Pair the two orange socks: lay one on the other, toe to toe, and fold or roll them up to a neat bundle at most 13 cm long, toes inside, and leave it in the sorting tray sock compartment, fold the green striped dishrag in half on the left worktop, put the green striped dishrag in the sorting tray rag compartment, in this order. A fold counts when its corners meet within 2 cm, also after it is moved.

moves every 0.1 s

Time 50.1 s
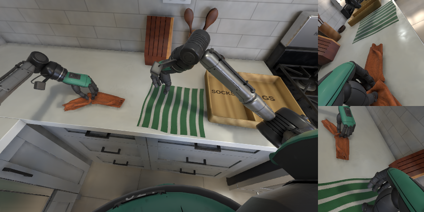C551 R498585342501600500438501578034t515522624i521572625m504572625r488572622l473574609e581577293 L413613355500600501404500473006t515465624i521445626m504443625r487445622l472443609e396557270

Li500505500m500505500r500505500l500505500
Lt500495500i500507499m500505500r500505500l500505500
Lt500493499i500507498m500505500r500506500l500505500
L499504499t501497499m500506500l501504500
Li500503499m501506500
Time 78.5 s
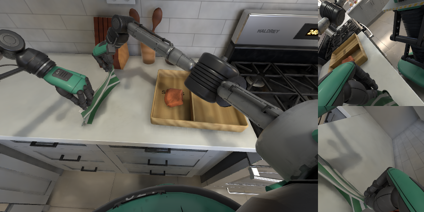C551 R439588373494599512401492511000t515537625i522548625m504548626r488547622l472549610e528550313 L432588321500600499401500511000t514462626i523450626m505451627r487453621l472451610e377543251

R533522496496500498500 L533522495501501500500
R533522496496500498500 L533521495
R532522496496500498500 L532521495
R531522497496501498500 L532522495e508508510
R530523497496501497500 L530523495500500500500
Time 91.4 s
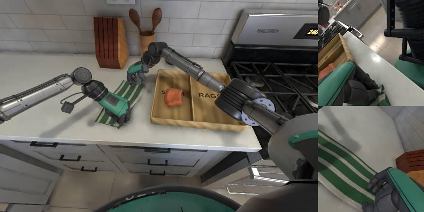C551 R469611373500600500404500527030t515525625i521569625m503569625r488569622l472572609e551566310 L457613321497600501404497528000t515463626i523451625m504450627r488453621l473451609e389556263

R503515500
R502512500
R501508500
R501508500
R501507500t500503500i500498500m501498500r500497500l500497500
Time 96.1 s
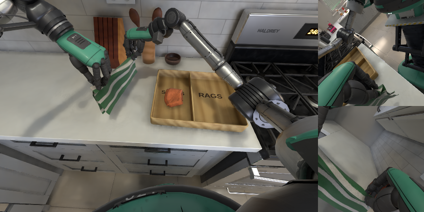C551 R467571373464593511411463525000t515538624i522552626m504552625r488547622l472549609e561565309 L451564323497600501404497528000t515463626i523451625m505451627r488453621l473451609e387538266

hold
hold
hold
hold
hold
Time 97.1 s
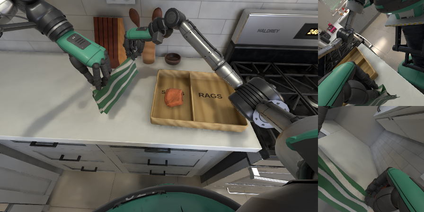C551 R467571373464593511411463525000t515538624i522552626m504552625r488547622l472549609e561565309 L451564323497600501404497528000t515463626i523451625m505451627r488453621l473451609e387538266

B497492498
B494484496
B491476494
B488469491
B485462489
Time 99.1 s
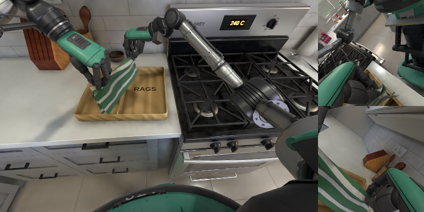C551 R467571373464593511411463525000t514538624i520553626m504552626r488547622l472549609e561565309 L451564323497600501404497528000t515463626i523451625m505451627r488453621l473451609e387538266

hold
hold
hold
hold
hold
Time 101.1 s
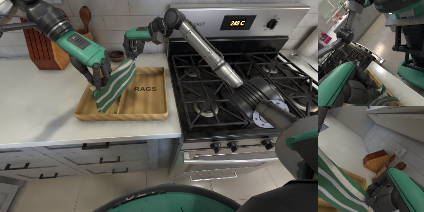C551 R466571373464593511411463525000t514538624i520553626m504552626r488547622l472549609e561565309 L451564323497600501404497528000t515463626i523451625m505451627r488453621l473451609e387538266

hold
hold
R497500506500500499500 L504501505
R494501513500499498500 L510502511500499499500
R490501523501498497500 L517504520500498498500
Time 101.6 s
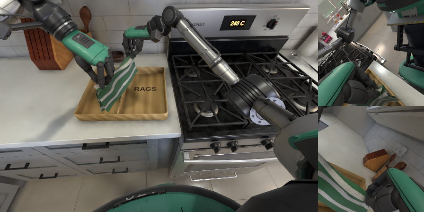C551 R465571377466593510410464524000t514538624i520553626m504552626r488547622l472549609e558563311 L453564326498600501404498527000t515463626i523451625m505451627r488453621l473451609e388538268

R487504530501498496500 L522507526500497497500
R487508528502498495500 L521512524500496496500
R489515521502497493500 L515517519500495496500
R493522512503497491500 L508524510500494495500
R496528504503496490500 L503530503500493493500
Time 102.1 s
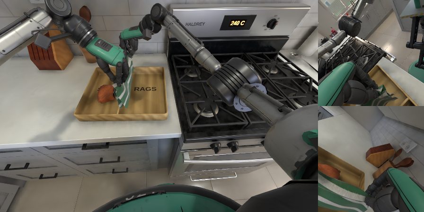C551 R460579388477597512405475519000t514538624i520553626m504552626r488547622l472549609e543554314 L461574336506600500402506519000t515463626i523450625m505451627r488453621l473451609e395543274

R503531500503495489500 L505532500500492492500e491519487
R509529499503495488500 L511531500500491492500e493517489
R516526500504495487500 L520529500500491492500
R521523500504495487500 L527527500500491492500
R524520500503495487500 L531525500500491492500
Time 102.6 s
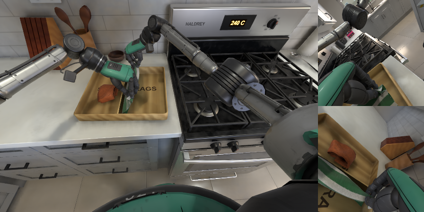C551 R468593388498599517400496508000t514538624i520553626m504552625r488547622l472549609e542554314 L471589336520598501402520503000t515463626i523450625m505451627r488453621l473451609e394552269

R525520500503494487500 L532525500500491492500
R526520500503494487500 L532524500500491492500t502476491
R526521500503495487500 L531524500500491492500
R525520500502495488500 L530525500500492492500
R524519500502496490500 L527525500500493493500e510517497
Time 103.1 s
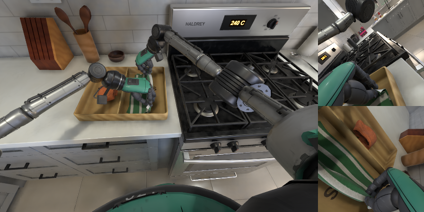C551 R482604389517596523402518499000t514538624i520553626m504552625r488547622l472549609e545555314 L488602337533594505407534488000t515463626i523450626m505451627r488453621l473451609e398563268

R521517500502497492500 L523522500500495495500e510513498
R518515500501498495500t502517494i500489496m500494498 L518518500500496497500e509510499
R511511500500499498500t502511496i500494497m500499499r499505500l499505500 L512513499t501483494i498506498m500503497r499496501l499496501e506507500
R505506499t501500499i500505499m500507500r499513500l499510501 L505507499t500496497i499495500m499493499r499489501l499489501
Rt500492500i500512499m500513499r500516500l499517501 L501501500t500505498i499488501m500489498r500486500l499488500
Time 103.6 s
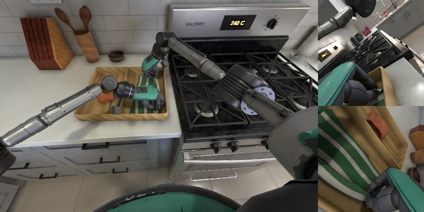C551 R488610389523594525403524497002t515538623i521555625m504556625r487555622l471556610e549558313 L495610337536593506408537484000t515462625i522449626m504447626r487447622l472444610e402568268

R499499500t500489501i500512500m500512500r501510500l500512500 L499499500t500507499i499490499m500488499
Rt500490501i500509500r500508500l501506499 Li499489499r500493500l501494499
R498498500t500496500i500503500l501504499 L498498500i499495499m500497500r500497500l501496500
R498493500r500503500 L498493500t500501500
R498487500 L498487500l500498500
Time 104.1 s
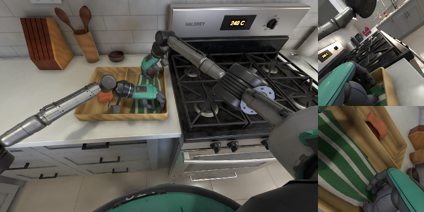C551 R488608389523594525403524497022t515528624i521565625m504566625r487565622l472567609e548557314 L494608337536593506409537484016t515469624i521437625m504437625r488437622l473436609e402568268

R497477499 L497478499l500499500
R496469498t500497500i500503500m500503500r500503500l500504500 L496469498t500503500i500497500m500497500r500497500l500497500
R495461496t500491500i500509500m500508500r500509500l500509500e504484505 L494461496t500508500i500492500m500492500r500491500l500491500
R494456492m500508500 L491456493t500511500i500489500m500489500r500489500l500489500
R496457485 L482455490m500491500r500491500l500491500e480480493
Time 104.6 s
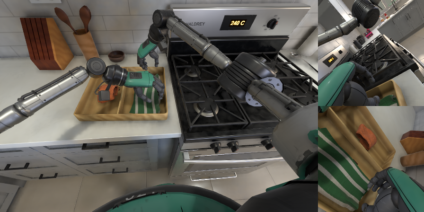C551 R485590386523594525403524497038t515520624i521573625m504573625r488574622l472576609e550551316 L491589335536593507408537484034t515477624i521428625m504429625r488428622l472426609e397561268

R499461478 L474458486e476480487
R506467472 L467463483e474483481
R509474468 L464469482e475487477
R509482473 L469477486e480489480
R506488482500500500500 L479485491500501499500
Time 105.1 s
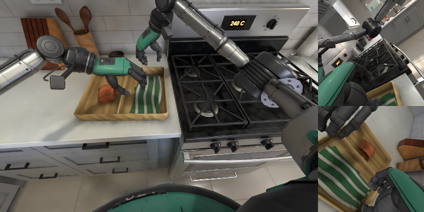C551 R488576373522594525403524497040t515519624i521574625m504574625r488574622l472576609e561550315 L475573327536593507409537484039t515480624i521426625m504425625r487425622l472423609e385553259

R504495491 L490493496
L497498499
hold
hold
R494504505 L500505504500500501500
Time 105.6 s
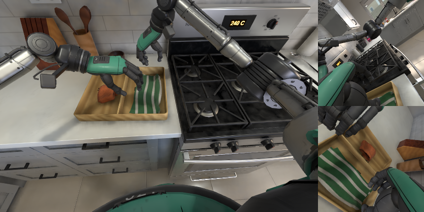C551 R489575371522594525403524497040t515519624i521574625m504574625r488574622l472576609e562550315 L473572326537593507409538484039t515480624i521426625m504425625r487425622l472423609e383552257

R488509511501499501500 L499512508499500502500
R481518518503498501500 L498522515499500504500
R477527524505498502500 L498531520499500505500
R476535524505498503500 L499539520499499505500
R480540520505498503500 L500544516499499505500
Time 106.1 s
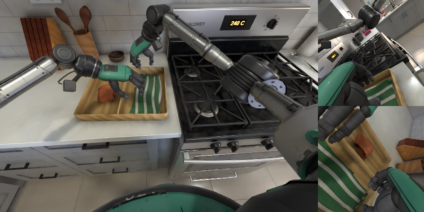C551 R478588382519593531402521495040t515519624i521574625m504574625r488574622l472576609e552552315 L472587334530595505406531483039t515480624i521426625m504425625r487425622l472423609e388556261

R485545514506497503500 L500546511500500505500e511510507
R490545510506497503500 L500545507500500505500
R495537505505498502500 L500536504500500504500
R498526502503499501500 L500525502500500503500
R499513500 L500512501
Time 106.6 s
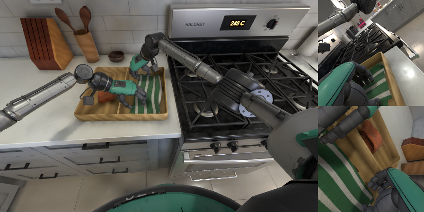C551 R474607386515591538402518493040t515519624i521574625m504574625r488574622l472576609e548560312 L472606338524597504404524483039t515480624i521426625m504425625r487425622l472423609e393561264

hold
hold
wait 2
R500500500 L500500500
R500504501500500501500 L500503499
R500507501 L500507498
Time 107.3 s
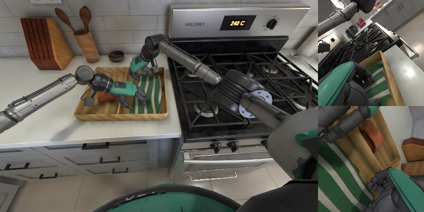C551 R474607386514591538402518493040t515519624i521574625m504574625r488574622l472576609e548560312 L472607338524597504404524483039t515480624i521426625m504425625r487425622l472423609e393562264

R501509501 L499509498
R500509501 L499509498
R500507501501500501500 L500506499
R500504500 L500502499
R502502501500500500500
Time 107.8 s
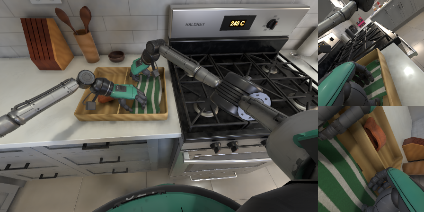C551 R474611387513591539402516493039t515519624i521573625m504574625r488574622l472576609e548562312 L471610337524597504404524483039t514480624i521426625m504425625r487425622l472423609e393563263

L500501500t501501500
R501502503
R501502504 Lt501502500
R501501506i501502501
R502501507 L501502500
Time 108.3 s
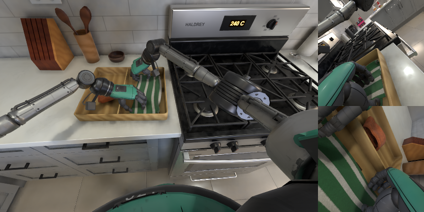C551 R474611388512592538402516493039t515519624i521573625m504574625r488574622l472576609e546561312 L471610337523597504404524483039t514480624i521426625m504425625r487425622l472423609e393563263

R502500507
R501500507 L500501500t502502501
hold
R501500503
R501500502
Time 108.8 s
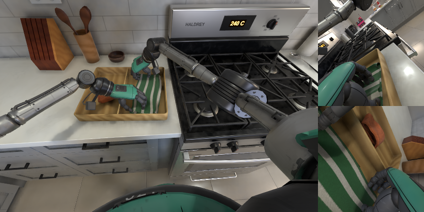C551 R474611390513592538402517493040t515519624i522575626m504574625r488574622l472576609e544560312 L471610337523597504404524483039t515480624i521426625m504425625r487425622l472423609e393563263

hold
Ri499500500
hold
L500501500
R500496500 L500498500t502503500
R500490500 L500492500
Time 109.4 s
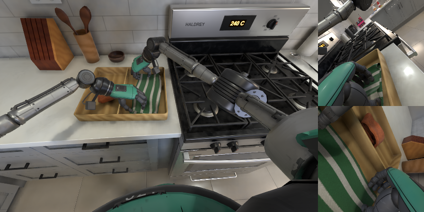C551 R474610390513591538402517493040t515519624i521575626m504574625r488574622l472576609e544560312 L471610337523597504404524483041t516482625i521426625m504425625r487425622l472423609e393563263

R500481500 L500482500
R501473498i500499500 L500474499t499499500
R505467494499500499500 L500468496500500499500
R509465489497501499500 L500465493500500498500t499498500
R515462484495502498500 L499461491501500497500
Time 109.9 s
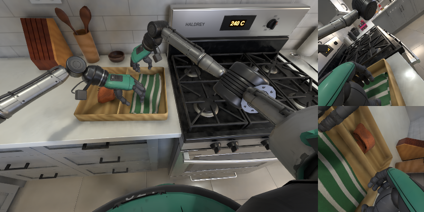C551 R477595387514592536402518494040t515519624i521574626m504574625r488574622l472576609e549556314 L471595335525597505405526483040t516481625i521426625m504425625r487425622l472423609e390559263

R518461479494503498500 L499460488501500497500e488486494
R519462478493503498500 L499461487500500497500e488485494
R518465479493503498500 L499464487500500497500
R514473484495502498500 L499472490500500497500
R509483489497502498500 L499482494
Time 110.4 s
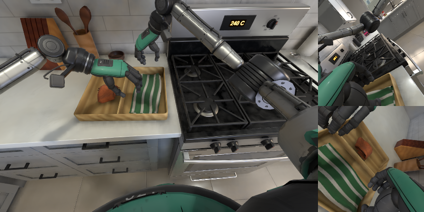C551 R486578377519594527402521496040t515519624i521574626m504574625r488574622l472576609e558552315 L471577329530595506406531483040t516481625i521426625m504425625r487425622l472423609e385553259

R504492495498501499500 L500492497
hold
hold
hold
R500499499
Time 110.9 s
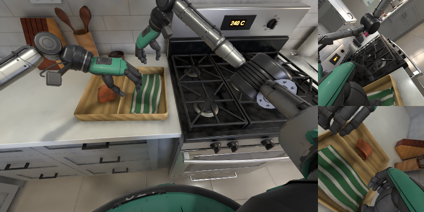C551 R487576376520595525402521497040t515519624i521574626m504574625r488574622l472576609e558551315 L471576329530595505406531483040t516481625i521426625m504425625r487425622l472423609e385552259

hold
hold
hold
L500499500
hold
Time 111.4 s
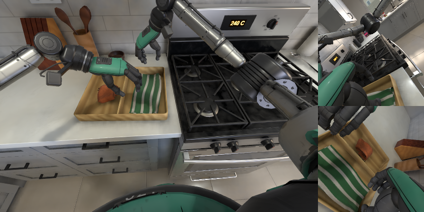C551 R487576376520595525402521497040t515519624i521574626m504574625r488574622l472576609e559551315 L471576329530595505406531483040t516481625i521426625m504425625r487425622l472423609e385552259

hold
hold
hold
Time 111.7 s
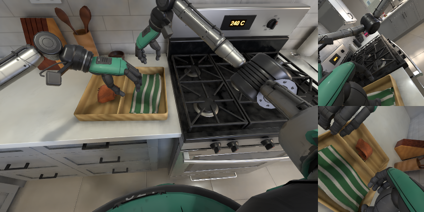C551 R487576376520595525402521497040t515519624i521574626m504574625r488574622l472576609e559551315 L471575329530595505406531483040t516481625i521426625m504425625r487425622l472423609e385552259

R500500500
done
